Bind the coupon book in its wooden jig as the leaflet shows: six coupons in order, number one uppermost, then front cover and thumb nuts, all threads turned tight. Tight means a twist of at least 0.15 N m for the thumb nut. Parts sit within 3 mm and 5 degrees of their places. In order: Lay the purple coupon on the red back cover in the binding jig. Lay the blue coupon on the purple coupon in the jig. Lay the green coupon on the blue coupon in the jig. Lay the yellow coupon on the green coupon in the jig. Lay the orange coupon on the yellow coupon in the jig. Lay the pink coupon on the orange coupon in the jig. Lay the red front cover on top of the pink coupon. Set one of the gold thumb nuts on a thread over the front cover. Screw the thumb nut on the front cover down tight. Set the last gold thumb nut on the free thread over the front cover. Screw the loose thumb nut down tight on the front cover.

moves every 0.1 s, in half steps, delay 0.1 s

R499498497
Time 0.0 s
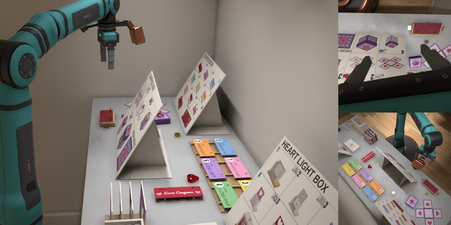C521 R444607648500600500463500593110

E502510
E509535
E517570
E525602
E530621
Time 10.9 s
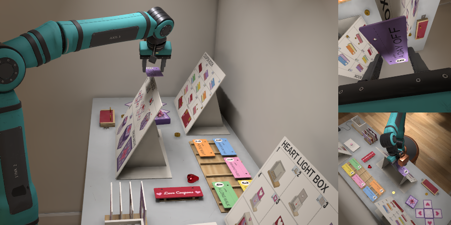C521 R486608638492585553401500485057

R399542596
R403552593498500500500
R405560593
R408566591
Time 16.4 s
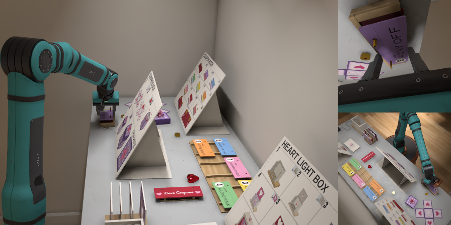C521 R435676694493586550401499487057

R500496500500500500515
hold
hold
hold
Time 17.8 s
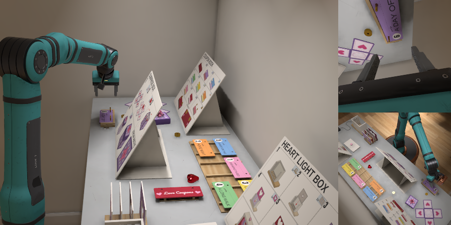C521 R436651694493586550401499487072

R547362470
R560372462
R575386454
R590398446
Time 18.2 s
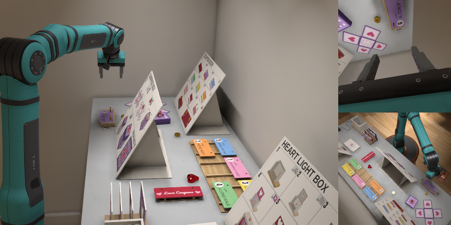C521 R443629690493586550401499487072

R601412439
R610426434
R614438433
R619448430
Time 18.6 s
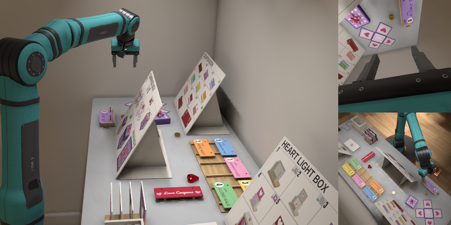C521 R459615680492586550401499487072

R621458428
R623468426498500498503
R625480427
R625490427
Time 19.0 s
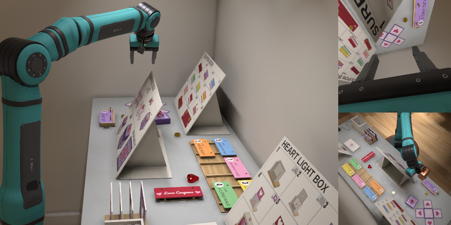C521 R479609669492586550401499486075

R626504425
R626518425
R623532427
R621542428
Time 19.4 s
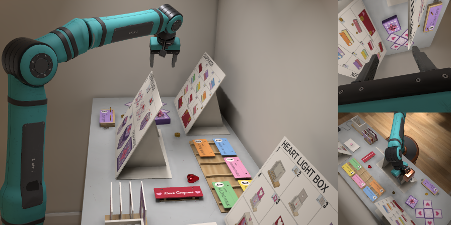C521 R499610658493586550401499486075

R615556431
R612566433
R608576436
R604580438
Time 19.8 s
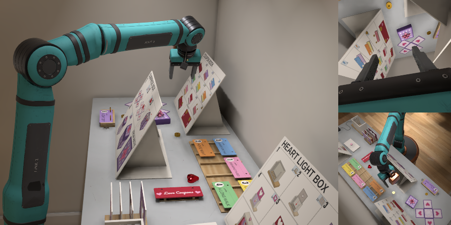C521 R518619647493586550401500486075

R601584440
R602584438
R601586440
R599588439
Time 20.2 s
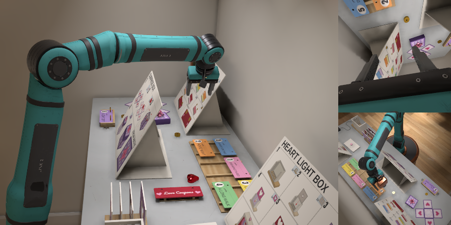C521 R535633637493586550401500486075

R597592441
R593594444
R584598449
R573598456
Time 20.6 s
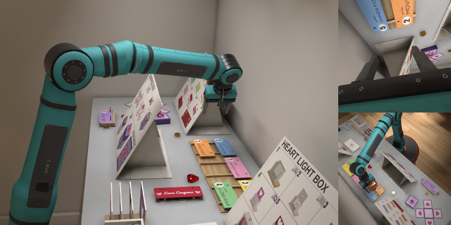C521 R551648628493586550401500486075

R553588467
R531570478
R514544490
hold
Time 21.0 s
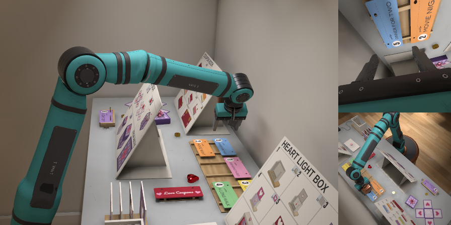C521 R559662623493586550401500486075

R500504498
hold
hold
R499520504
R499544508
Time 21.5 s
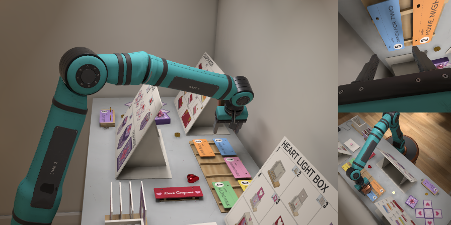C521 R560664623493587549401500486075

R499568510
R499574510
R497564506
R496548501
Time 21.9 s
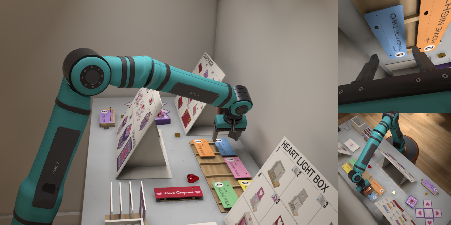C521 R560674625493587549401500486075

R498526500
hold
hold
hold
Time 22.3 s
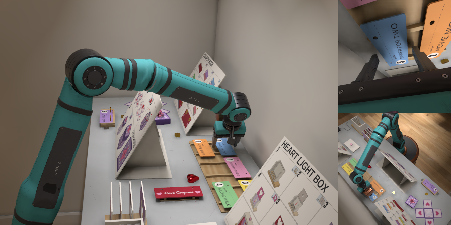C521 R560679625493587549401500486075

R498498500500500500470
hold
hold
hold
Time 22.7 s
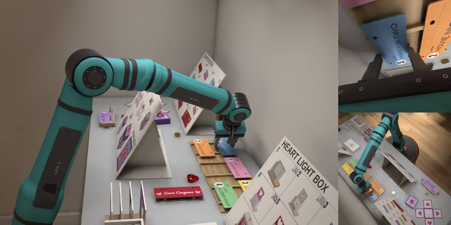C521 R560679625493587549401500486057

R498488498
R498470498
R494442501
R487410506
R472388514
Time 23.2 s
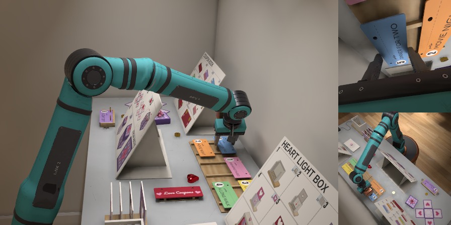C521 R560676625493587549401500486057

R457376522
R439376530
R426380538
R417386543
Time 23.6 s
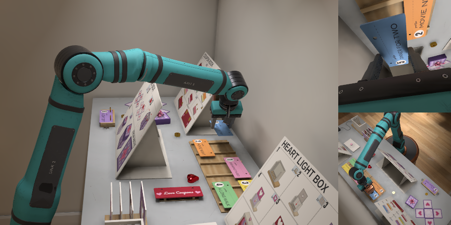C521 R554658628493587549401500486057

R411392548
R404400551
R400404553
R398408555
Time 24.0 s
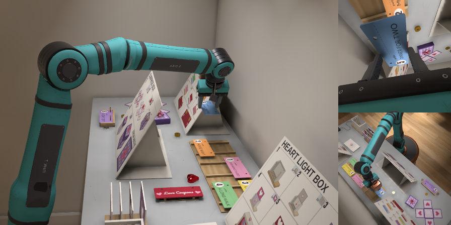C521 R541640636493587549401500487057

R398408555
R396410554
R393412556
R391420558
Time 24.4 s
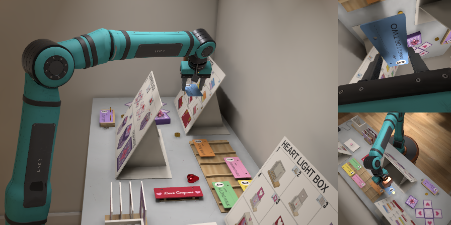C521 R524626645493587549401500487057

R387426559
R382438563
R378448564502500500500
R376462566
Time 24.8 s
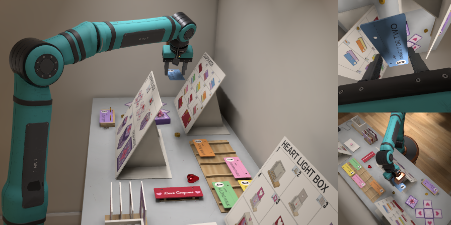C521 R507614654493587549401500487057

R374476566
R372488567
R372500567
R372514566
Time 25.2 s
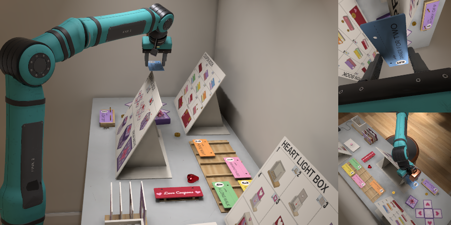C521 R487610666494587549401500487057

R374524566
R376534564
R378542564
R383554561
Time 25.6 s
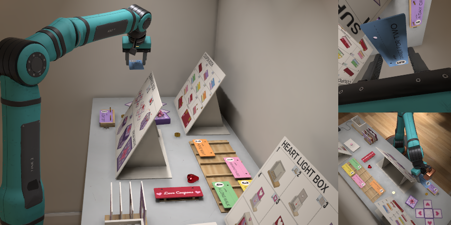C521 R467613677494587549401500487057

R387566558
R396582553
R409598546
R422610540
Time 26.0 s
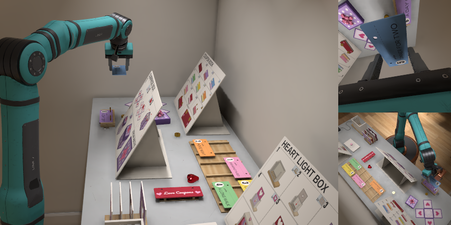C521 R449623687494587549401500487057

R437622530
R453630522
R468638514
R481636507
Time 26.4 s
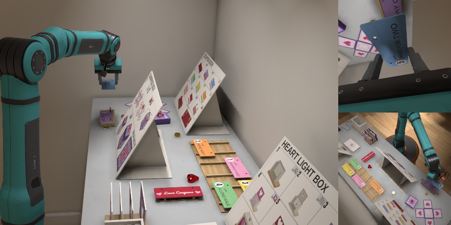C521 R437642693493587550401500487057

R490626501
R496606497
R498580498
R500552498
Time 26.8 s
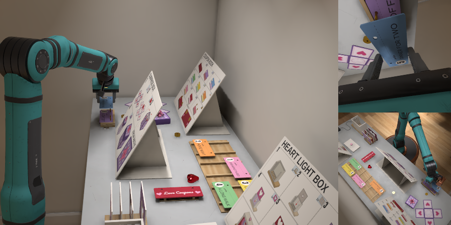C521 R435664694493587550401500487057

hold
hold
hold
R498498498
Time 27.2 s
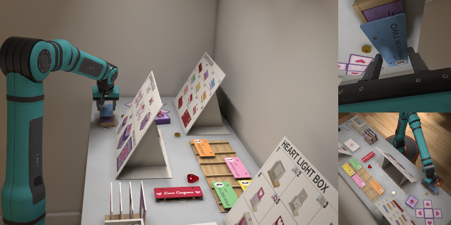C521 R435671694493587550401500487057

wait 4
R499498496
R499500496
R499504496
R499508496
R498510498
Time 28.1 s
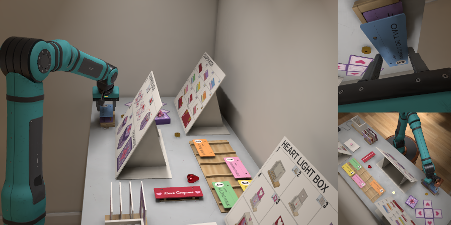C521 R435671694493587550401500487057

R498512498
R498510498
R498512498
R498510498
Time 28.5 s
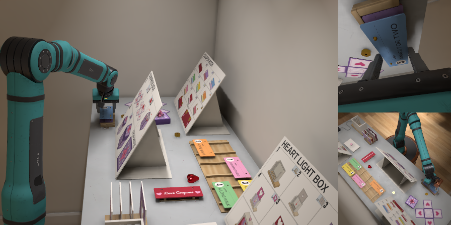C521 R435674694493587550401500487057

R500512498
R500510498
R500508498
R498504498
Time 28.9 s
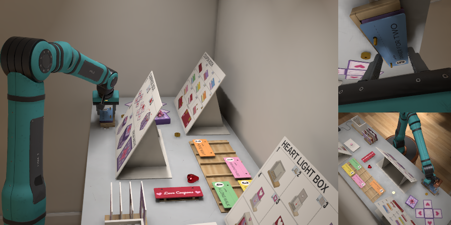C521 R435676694493587550401500487057

R498500498500500500515
hold
hold
hold
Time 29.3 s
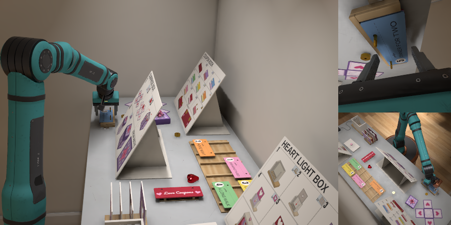C521 R435676694493587549401500487072

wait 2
R498472498
R499442496
R501402494
R506378489
R513362480498500500500
